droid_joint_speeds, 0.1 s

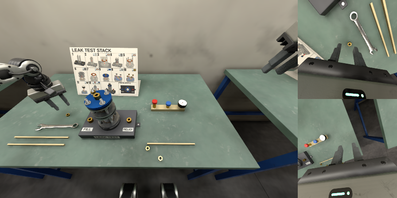R joints 117 78 -87 108 95 -104 -138, 401 -390 1125, 25 -5 -97, -20 -98 0, 29. L joints 95 69 -107 84 -87 78 -124, 451 443 895, -1 0 -100, -67 74 1, 37. Torso joints 406. Base. Head 0 46. Camera 121 0 1281, 70 0 -72, 0 -100 0

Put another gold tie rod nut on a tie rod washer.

[0.00, 0.01, 0.00, 0.00, 0.00, 0.00, -0.01, 0.74, -0.10, -0.10, -0.28, -0.31, 0.12, -0.37, -0.11, 0.66, 0.000, 0.000, 0.000, 0.00, 0.00, 0.00]
